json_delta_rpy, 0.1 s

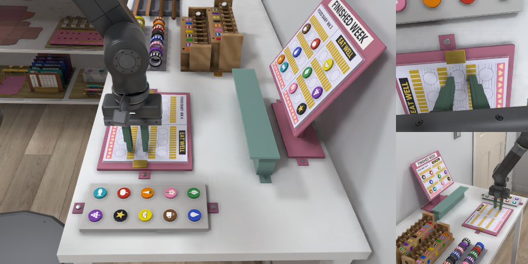R 481 -59 31, 2 0 -100, -99 15 -2, 22. Camera 482 -629 564, 17 73 -66, 98 -18 5

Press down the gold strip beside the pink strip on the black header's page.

{"arm": {"position": {"x": 0.0, "y": -0.8, "z": -3.1}}}
